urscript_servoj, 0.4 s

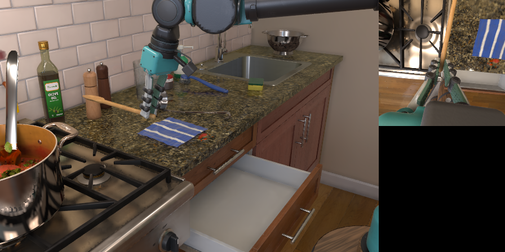R joints -45 10 97 -3 74 28, 673 399 1087, 23 15 -96, 30 -95 -8, 11. Camera -126 761 1414, 79 -47 -39, -51 -86 0
servoj([-0.7803, 0.1695, 1.6857, -0.0550, 1.2970, 0.4929])
rq_move(230)

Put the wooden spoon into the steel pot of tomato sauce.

servoj([-0.8875, 0.0589, 1.5950, 0.0327, 1.2893, 0.5072])
rq_move(255)
